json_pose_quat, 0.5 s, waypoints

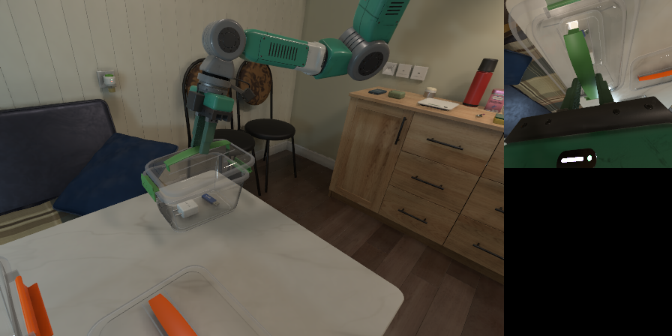R 273 -251 173, 26 -2 -96, 9 100 0, 28. Base. Camera 576 216 418, -63 -62 -48, -72 69 6
{"arm": {"position": [0.273, -0.251, 0.173], "rotation": [0.133, 0.045, 0.990, -0.006], "gripper": 0.028}, "base": [0.000, 0.000, 0.000]}

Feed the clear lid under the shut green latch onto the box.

{"arm": {"position": [0.270, -0.250, 0.149], "rotation": [0.186, 0.045, 0.982, -0.009], "gripper": 0.000}, "base": [-0.001, 0.000, 0.000]}
